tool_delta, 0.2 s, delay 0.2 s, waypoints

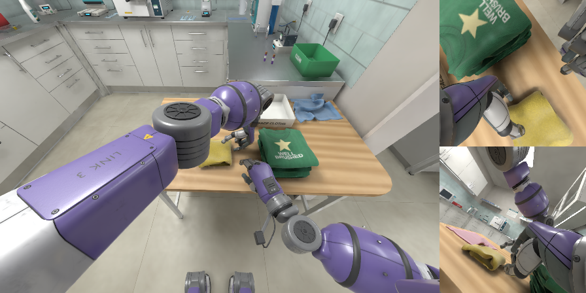R 78 427 240, -33 66 67, -21 -74 63, 16, tips 15 25 124, 15 69 125, 6 44 74, -10 40 66. L 45 466 374, -74 67 -3, -67 -74 -3, 39, tips 15 -10 124, 15 -84 125, 6 -43 74, -10 -40 66. Base. Head 0 52. Camera 1308, 0 78 62, 100 0 0

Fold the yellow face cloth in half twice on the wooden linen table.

R500500500500500500501t500500500i499499500m500500500r500500500 L499501502500500500500t500499500i500501500m500500500r500499500 B500500500
